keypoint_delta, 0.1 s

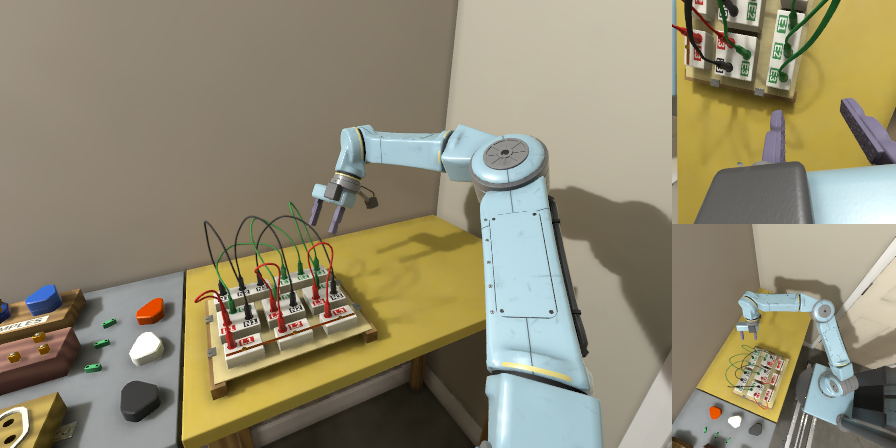R -21 293 637, -35 87 -35, -71 0 70, 56. Camera 426, -2 41 91, 100 4 0

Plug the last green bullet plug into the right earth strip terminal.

R497461524513504500501504501
